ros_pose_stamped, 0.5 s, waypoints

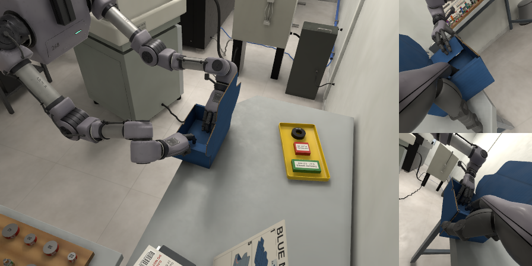R 612 -110 846, 10 32 -94, 32 88 34, 64, tips 58 29 118, 26 109 123, 5 107 125, -11 37 57, -27 36 54. L 634 125 814, 1 -4 -100, -2 100 -4, 96, tips 15 12 123, 26 -106 124, 5 -107 125, -16 -106 122, -40 -102 103. Base. Camera 982 -754 1695, -29 64 -71, 91 42 1
right_pose: {position: {x: 0.6124, y: -0.1095, z: 0.8461}, orientation: {x: 0.170, y: 0.970, z: 0.172, w: 0.024}}
right_gripper: {position: 0.0643}
right_thumb: {thumb_x: 0.0575, thumb_y: 0.0288, thumb_z: 0.1181}
right_index: {index_x: 0.0263, index_y: 0.1087, index_z: 0.1232}
right_middle: {middle_x: 0.0050, middle_y: 0.1074, middle_z: 0.1254}
right_ring: {ring_x: -0.0112, ring_y: 0.0371, ring_z: 0.0573}
right_little: {little_x: -0.0268, little_y: 0.0361, little_z: 0.0545}
left_pose: {position: {x: 0.6337, y: 0.1248, z: 0.8142}, orientation: {x: -0.008, y: 1.000, z: -0.019, w: 0.006}}
left_gripper: {position: 0.0960}
left_thumb: {thumb_x: 0.0151, thumb_y: 0.0123, thumb_z: 0.1230}
left_index: {index_x: 0.0259, index_y: -0.1055, index_z: 0.1244}
left_middle: {middle_x: 0.0050, middle_y: -0.1069, middle_z: 0.1251}
left_ring: {ring_x: -0.0161, ring_y: -0.1063, ring_z: 0.1217}
left_little: {little_x: -0.0397, little_y: -0.1018, little_z: 0.1033}
base: {forward: 0.0000, left: 0.0000, turn_left: 0.000}

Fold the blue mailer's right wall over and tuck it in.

right_pose: {position: {x: 0.6119, y: -0.1104, z: 0.8443}, orientation: {x: 0.170, y: 0.970, z: 0.170, w: 0.025}}
right_gripper: {position: 0.0485}
right_thumb: {thumb_x: 0.0450, thumb_y: 0.0320, thumb_z: 0.1206}
right_index: {index_x: 0.0260, index_y: 0.1072, index_z: 0.1240}
right_middle: {middle_x: 0.0050, middle_y: 0.1004, middle_z: 0.1268}
right_ring: {ring_x: -0.0112, ring_y: 0.0384, ring_z: 0.0624}
right_little: {little_x: -0.0267, little_y: 0.0359, little_z: 0.0545}
left_pose: {position: {x: 0.6270, y: 0.1264, z: 0.7980}, orientation: {x: -0.012, y: 1.000, z: 0.011, w: -0.006}}
left_gripper: {position: 0.0882}
left_thumb: {thumb_x: 0.0153, thumb_y: 0.0121, thumb_z: 0.1233}
left_index: {index_x: 0.0264, index_y: -0.1054, index_z: 0.1246}
left_middle: {middle_x: 0.0050, middle_y: -0.0959, middle_z: 0.1286}
left_ring: {ring_x: -0.0163, ring_y: -0.1065, ring_z: 0.1216}
left_little: {little_x: -0.0398, little_y: -0.1021, little_z: 0.1035}
base: {forward: 0.0001, left: 0.0000, turn_left: 0.000}
